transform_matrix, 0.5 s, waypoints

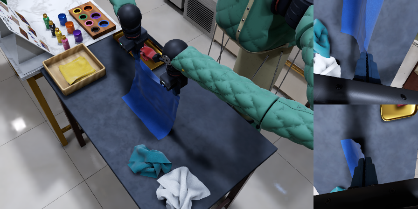R 610 -88 232, -9 -1 -100, -98 -17 9, 2. L 580 170 249, -8 -1 -100, -99 -11 8, 2. Base. Camera 992 712 1104, -30 -50 -81, -86 51 0
right matrix: 0.168 -0.982 -0.086 0.610 -0.986 -0.168 -0.011 -0.088 -0.003 0.086 -0.996 0.232; gripper: 0.002
left matrix: 0.112 -0.990 -0.081 0.580 -0.994 -0.112 -0.006 0.170 -0.003 0.081 -0.997 0.249; gripper: 0.002
base: 0.000 0.000 0.000

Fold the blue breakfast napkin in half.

right matrix: 0.215 -0.963 -0.162 0.536 -0.976 -0.215 -0.018 -0.097 -0.018 0.162 -0.987 0.176; gripper: 0.004
left matrix: 0.112 -0.981 -0.156 0.505 -0.994 -0.110 -0.021 0.162 0.004 0.157 -0.988 0.194; gripper: 0.000
